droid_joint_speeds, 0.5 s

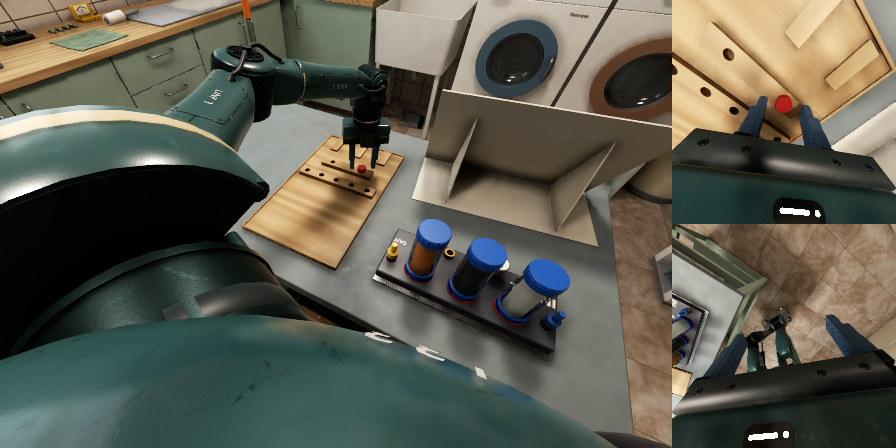R joints 0 122 12 124 -58 81 -123, 327 -336 294, 1 -1 -100, -38 -92 1, 110. L joints 82 53 -100 54 -84 74 -128, 536 485 47, -1 0 -100, 79 -62 -1, 46. Torso joints 432. Base. Head 50 49. Camera 80 59 517, 42 50 -76, 76 -65 0

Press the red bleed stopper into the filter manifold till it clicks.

[0.00, 0.00, 0.00, 0.00, 0.00, 0.00, 0.00, 0.00, -0.05, -0.02, 0.00, -0.04, 0.01, -0.04, -0.02, 0.59, 0.000, 0.000, 0.000, 0.000, 0.00, 0.00]
